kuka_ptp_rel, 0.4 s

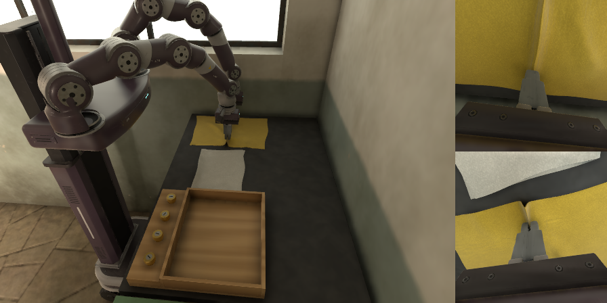R joints -46 75 8 55 0 42 -42, 426 185 28, 0 0 -100, -100 4 0, 2. L joints 24 41 50 65 0 24 63, 431 349 28, -1 0 -100, -100 5 1, 0. Torso joints 804. Base. Camera 542 -785 687, -10 79 -61, 99 11 -2

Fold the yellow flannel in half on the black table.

R: PTP_REL {A1 0.01, A2 0.09, A3 -0.05, A4 -0.10, A5 0.01, A6 0.08, A7 -0.02}
R: GRIP(0.6)
L: PTP_REL {A1 -0.05, A2 2.43, A3 -0.09, A4 -1.42, A5 -0.14, A6 -0.84, A7 0.17}
L: GRIP(52.5)
